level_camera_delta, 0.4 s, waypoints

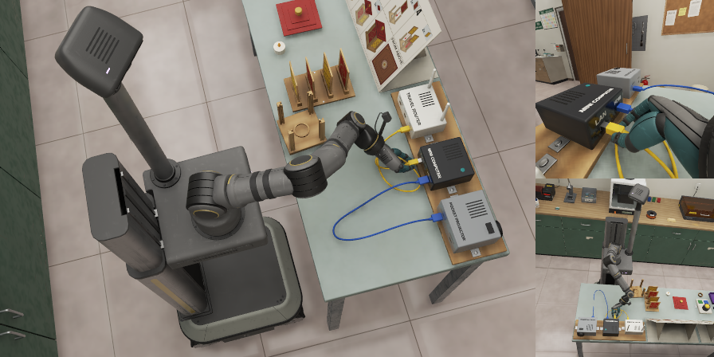R 278 1665 679, 71 69 16, 27 -5 -96, 3, tips 14 29 104, 14 51 106, 6 38 53. Base. Camera 1705, -7 93 36, 100 8 0

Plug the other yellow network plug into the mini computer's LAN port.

R504499501500500500497t501514495i502484494m500500500 B500500500
